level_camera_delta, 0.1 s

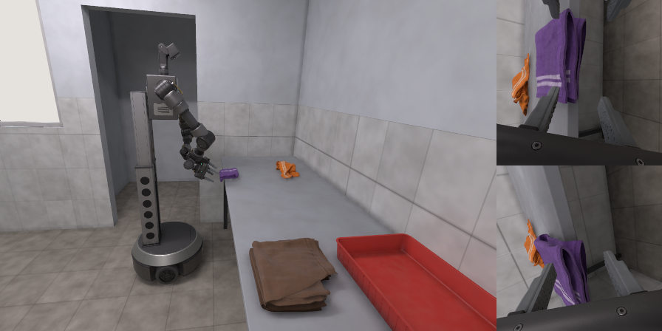R -229 626 1657, 87 47 13, -46 88 -7, 64. L -251 617 1776, 85 47 -24, -45 88 13, 52. Base. Camera 638, 1 30 95, 100 -4 0

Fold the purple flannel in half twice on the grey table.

R502500500500500500500 L502500500 B500500500
